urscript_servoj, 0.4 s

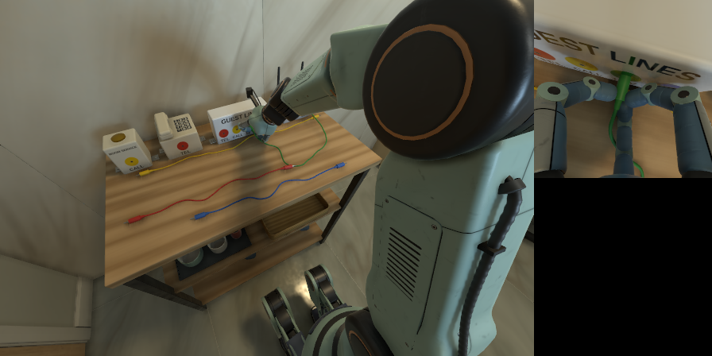R joints 8 7 106 49 19 53, 615 -25 34, 65 13 -75, -12 -95 -28, 6, tips 0 -16 133, 5 7 131, -5 5 132. Torso joints 22. Base. Camera 91 177 460, 56 -28 -78, -44 -90 0
servoj([0.1403, 0.1230, 1.8500, 0.8604, 0.3313, 0.9324])
rq_move(245)
set_thumb([0.000, -0.016, 0.133])
set_index([0.005, 0.007, 0.131])
set_middle([-0.005, 0.005, 0.132])
set_torso([0.022])
set_base([0.000, 0.000, 0.0000])

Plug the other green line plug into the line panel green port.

servoj([0.1399, 0.1213, 1.8500, 0.8564, 0.3303, 0.9374])
rq_move(248)
set_thumb([0.000, -0.017, 0.132])
set_index([0.012, 0.007, 0.130])
set_middle([-0.011, 0.006, 0.131])
